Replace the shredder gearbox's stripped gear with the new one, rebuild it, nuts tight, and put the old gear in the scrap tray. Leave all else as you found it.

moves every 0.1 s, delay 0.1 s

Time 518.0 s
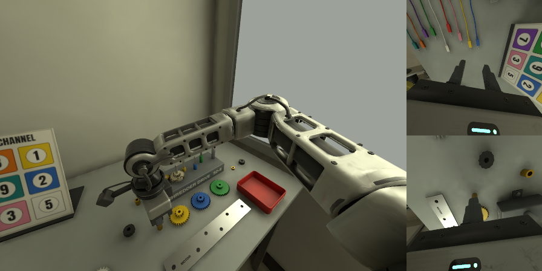C528 R469594306499600501440499580000e537526327 L379559266500600500477500597041e376516195

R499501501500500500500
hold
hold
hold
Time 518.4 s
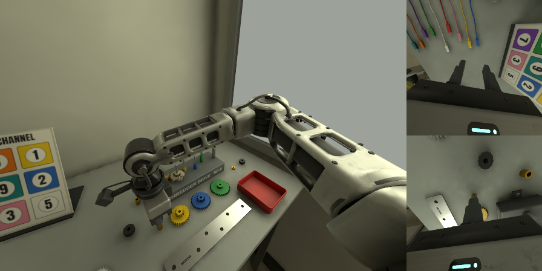C528 R469594305499600501440499580000e537526327 L379559266500600500477500597041e376516195

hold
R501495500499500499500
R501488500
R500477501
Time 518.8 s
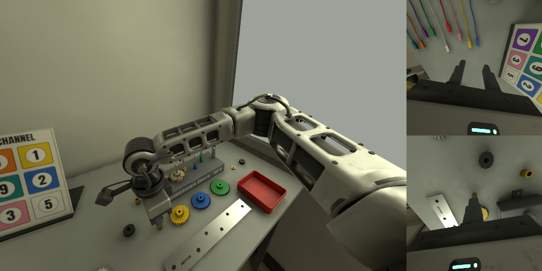C528 R469592305500600500440500580000e537525326 L379559266500600500477500597041e376516195

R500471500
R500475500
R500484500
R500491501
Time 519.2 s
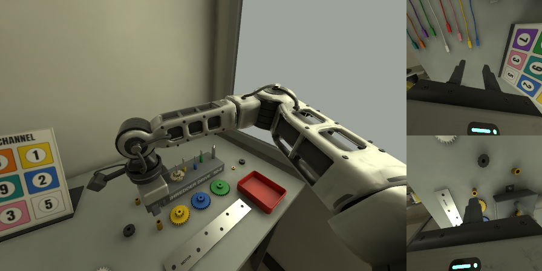C528 R469582305500600500440500580000e538520326 L379559266500600500477500597041e376516195

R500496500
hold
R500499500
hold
